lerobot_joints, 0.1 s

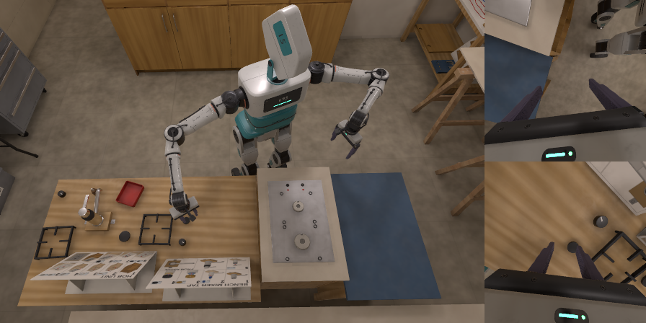R joints 74 82 -85 70 91 -79 -19, 396 -627 878, 0 0 -100, 13 -99 0, 57. L joints 94 59 -89 117 94 -93 -26, 398 250 977, 0 0 -100, -100 -9 0, 120. Torso joints 385. Base. Camera 892 -525 2258, -44 18 -88, 40 92 -2
{"right_j1.pos": 74.3, "right_j2.pos": 81.6, "right_j3.pos": -85.2, "right_j4.pos": 69.8, "right_j5.pos": 91.5, "right_j6.pos": -79.3, "right_j7.pos": -19.5, "right_grip.pos": 44, "left_j1.pos": 93.5, "left_j2.pos": 58.7, "left_j3.pos": -89.0, "left_j4.pos": 117.5, "left_j5.pos": 93.7, "left_j6.pos": -92.9, "left_j7.pos": -26.1, "left_grip.pos": 94, "t1.pos": 384.7, "forward.pos": 0.0, "left.pos": 0.0, "turn_left.pos": 0.0}

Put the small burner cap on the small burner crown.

{"right_j1.pos": 72.9, "right_j2.pos": 82.0, "right_j3.pos": -85.0, "right_j4.pos": 65.3, "right_j5.pos": 92.5, "right_j6.pos": -78.2, "right_j7.pos": -24.5, "right_grip.pos": 44, "left_j1.pos": 93.6, "left_j2.pos": 58.7, "left_j3.pos": -89.0, "left_j4.pos": 117.5, "left_j5.pos": 93.7, "left_j6.pos": -93.0, "left_j7.pos": -26.1, "left_grip.pos": 94, "t1.pos": 384.7, "forward.pos": -0.1, "left.pos": 0.0, "turn_left.pos": 0.0}
